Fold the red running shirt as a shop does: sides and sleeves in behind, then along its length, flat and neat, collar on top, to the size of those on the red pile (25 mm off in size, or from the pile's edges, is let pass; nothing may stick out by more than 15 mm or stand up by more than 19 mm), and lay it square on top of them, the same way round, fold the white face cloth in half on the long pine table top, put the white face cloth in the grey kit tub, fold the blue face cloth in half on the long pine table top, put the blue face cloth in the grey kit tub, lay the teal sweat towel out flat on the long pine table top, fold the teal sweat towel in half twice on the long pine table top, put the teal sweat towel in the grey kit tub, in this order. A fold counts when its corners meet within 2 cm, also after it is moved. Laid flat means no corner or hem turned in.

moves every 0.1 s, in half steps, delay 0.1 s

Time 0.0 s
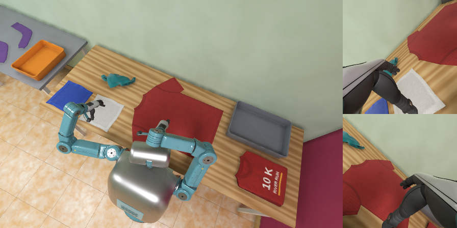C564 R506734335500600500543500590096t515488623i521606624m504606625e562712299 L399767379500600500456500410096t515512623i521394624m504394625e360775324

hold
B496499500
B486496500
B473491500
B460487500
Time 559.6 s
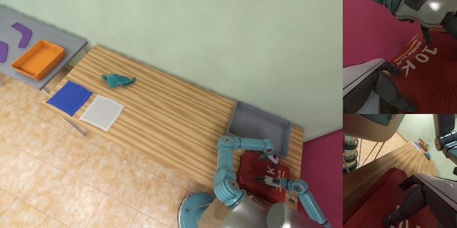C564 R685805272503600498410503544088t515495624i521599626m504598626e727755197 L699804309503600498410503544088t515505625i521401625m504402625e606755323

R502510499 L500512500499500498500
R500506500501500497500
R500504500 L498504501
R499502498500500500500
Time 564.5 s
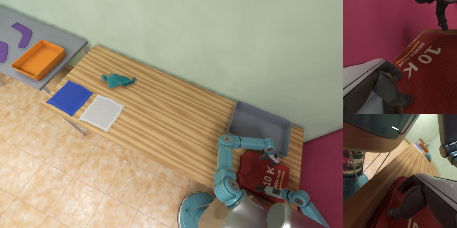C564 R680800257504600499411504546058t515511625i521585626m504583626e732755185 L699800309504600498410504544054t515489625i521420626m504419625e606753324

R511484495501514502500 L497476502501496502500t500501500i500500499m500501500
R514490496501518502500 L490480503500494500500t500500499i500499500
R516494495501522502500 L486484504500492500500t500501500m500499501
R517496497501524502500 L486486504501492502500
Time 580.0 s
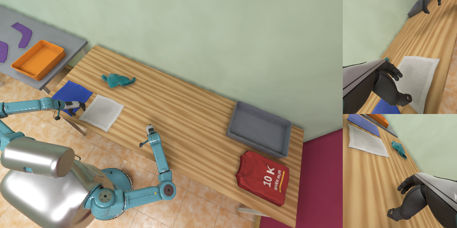C564 R483792350500600500477500597057t515511625i521583626m504583625e514747257 L356784386500600500421500438052t515487624i521420625m504420626e275720343

B476552511
B477549511
B478546510
B479544510
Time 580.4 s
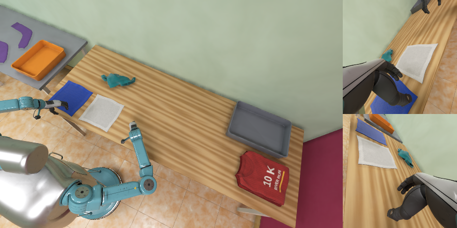C564 R456792355500600500474500597057t515511625i521583626m504583625e488747263 L327784386500600500424500436052t515487624i521420625m504420626e247720341

B481541509
B482538508
B484534508
B485531507
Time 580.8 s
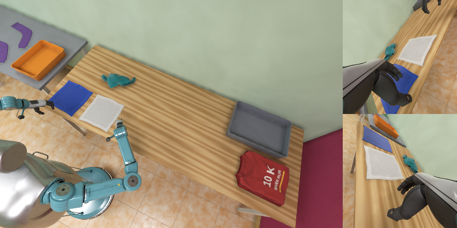C564 R434792358500600500471500596057t515511625i521583626m504583625e468747267 L304784386500600500425500434052t515487624i521420625m504420626e225720338

B487528506
B488525505
B490521505
B492517504
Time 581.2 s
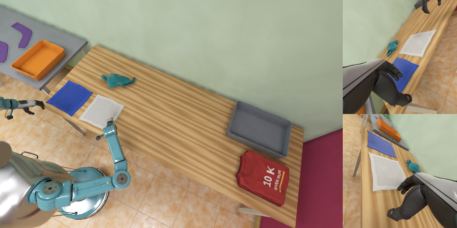C564 R419792360500600500470500595057t515511625i521583626m504583625e454747270 L289784385500600500427500432052t515487624i521420625m504420626e210720336

B494514503
B495511502
B497507502
hold
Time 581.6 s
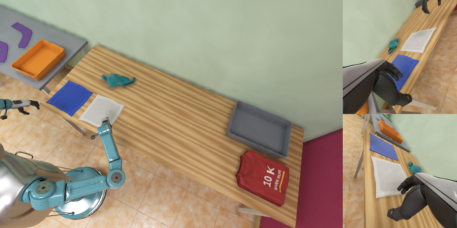C564 R412792361500600500469500595057t515511625i521583626m504583625e447747271 L281784385500600500427500432052t515487624i521420625m504420626e202720335

hold
hold
hold
hold
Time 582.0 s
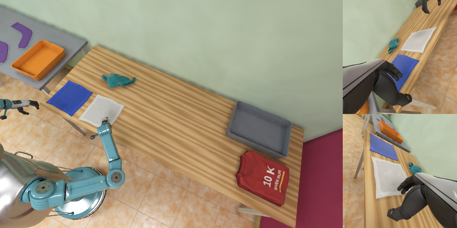C564 R412792361500600500469500595057t515511625i521583626m504583625e446747271 L281784385500600500427500431052t515487624i521420625m504420626e201720334

Rt500495500i500505500m500505500 L504500500t500504500i500496500m500496500
R498500501500502500500t500491500i500509500m500509500 L509500499t500509500i500490500m500490500
R496498500502506499500 L518500499502498499500t500510500i500489500m500489500
R493496500503508501500 L526500501502496499500
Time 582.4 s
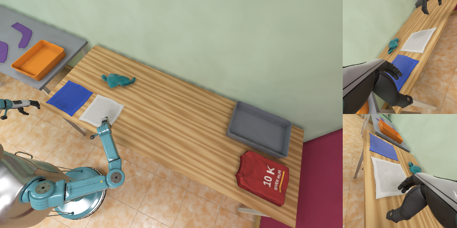C564 R411792361500600500470500595069t515505625i521590626m504589625e446747271 L282784385500600500427500431065t515493624i521413626m504413626e201720335

R493496500503510501500 L537500499502494499500
R491496501504512500500 L546500498503494498500
R488494500504514500500 L555500497503494498500t500501500
R487492498504516500500 L560500499503494498500
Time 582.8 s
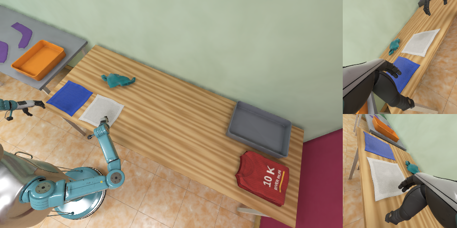C564 R409791361500600503477497597074t515502625i521592626m504592625e446748271 L291784384502600502430503429074t515498624i521408625m504408626e204726340

R486492499504516500500 L563500499504492495500
R486494499504516500500 L563502499504492495500
R486494499505516501500 L563502497505492497500
R486494499505518501500 L563502497503492498500
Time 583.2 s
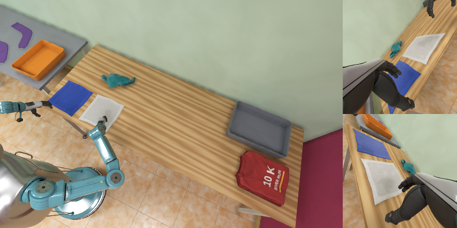C564 R406789361501600506489494599075t515502625i521592626m504592625e445749271 L304784384504600505434506425075t515498624i521408625m504408626e212737348

R487492501504518500500 L563500497503492498500
R488492500504516500500 L562500498505492497500
R486494499504516500500 L562500498505492497500
R486494499504518500500 L563500497503494498500e564530529
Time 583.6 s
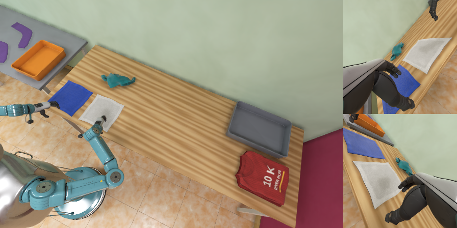C564 R404788361501600510502490600075t515502625i521592626m504592625e444752272 L317784384505600508439510421075t515498624i521408625m504408626e225747356

R487494501504516500500 L564500498502494496500
R488492500504516500500 L563502499504492495500
R486494499504516500500 L562502498505492497500
R486494499506518499500 L562500498505492497500
